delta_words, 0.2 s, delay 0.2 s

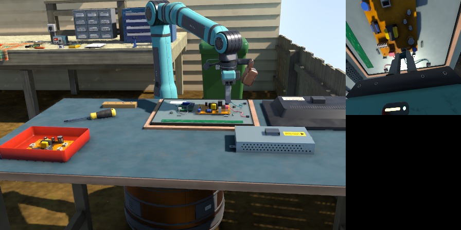R 205 384 1250, 2 100 0, 9 0 100, 16. Base. Camera 1296, -1 33 94, 100 4 0

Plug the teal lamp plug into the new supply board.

R left 4 down 1 away 3 cw 3 tipleft 2 close 16 B500500500
